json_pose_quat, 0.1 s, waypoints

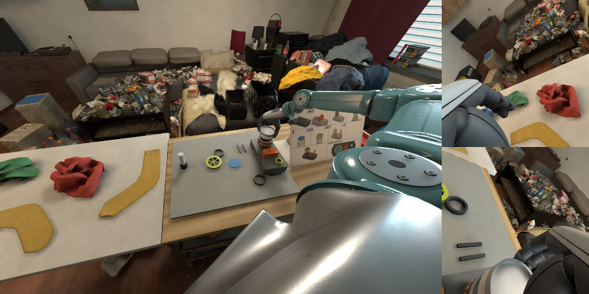R 374 -593 146, 0 -1 -100, 99 12 -1, 61, tips 15 7 125, 21 83 125, 4 84 125. L 449 250 526, 0 0 -100, -100 0 0, 96, tips 15 12 123, 21 -106 124, 4 -106 125. Head -42 45. Camera 105 -54 593, 53 -47 -70, -67 -75 0
{"right": {"position": [0.374, -0.593, 0.146], "rotation": [0.002, 0.665, 0.747, -0.006], "gripper": 0.061, "thumb": [0.015, 0.007, 0.125], "index": [0.021, 0.083, 0.125], "middle": [0.004, 0.084, 0.125]}, "left": {"position": [0.449, 0.250, 0.526], "rotation": [0.001, 0.707, -0.707, -0.001], "gripper": 0.096, "thumb": [0.015, 0.012, 0.123], "index": [0.021, -0.106, 0.124], "middle": [0.004, -0.106, 0.125]}, "head": [-0.728, 0.777]}

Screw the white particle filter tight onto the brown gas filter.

{"right": {"position": [0.375, -0.594, 0.144], "rotation": [0.001, 0.801, 0.598, -0.006], "gripper": 0.047, "thumb": [0.017, 0.041, 0.120], "index": [0.020, 0.061, 0.122], "middle": [0.004, 0.072, 0.123]}, "left": {"position": [0.450, 0.249, 0.526]}, "head": [-0.727, 0.777]}
